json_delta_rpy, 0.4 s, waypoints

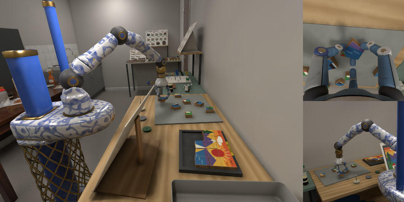R 497 334 60, -1 0 -100, 40 92 0, 42, tips 0 -28 145, 26 13 146, -27 14 146. Base. Camera 525 -754 448, -9 93 -35, 100 7 -6

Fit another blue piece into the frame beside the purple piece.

{"arm": {"position": {"x": 26.3, "y": -72.1, "z": 18.0}, "rotation": {"roll": -0.4, "pitch": -0.1, "yaw": -22.2}, "grip": 0.20, "thumb": {"thumb_x": 0.0, "thumb_y": 2.7, "thumb_z": -0.9}, "index": {"index_x": -8.7, "index_y": -2.2, "index_z": -2.8}, "middle": {"middle_x": 8.1, "middle_y": -2.6, "middle_z": -2.2}}}
